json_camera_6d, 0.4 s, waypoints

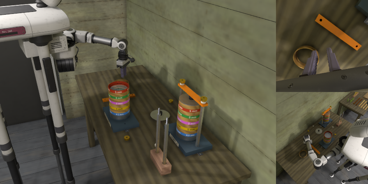R -101 -122 1782, 0 87 48, -42 44 -79, 24. Base. Camera 1673, 0 -87 -49
{"arm": {"position": [-0.101, -0.122, 1.782], "rotation": [0.907, 0.203, -0.370, -0.422, 0.440, -0.793], "gripper": 0.024}, "base": [0.000, 0.000, 0.000]}

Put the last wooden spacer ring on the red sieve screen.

{"arm": {"position": [-0.110, -0.138, 1.949], "rotation": [0.929, 0.176, -0.325, -0.369, 0.457, -0.809], "gripper": 0.024}, "base": [0.000, 0.000, 0.000]}
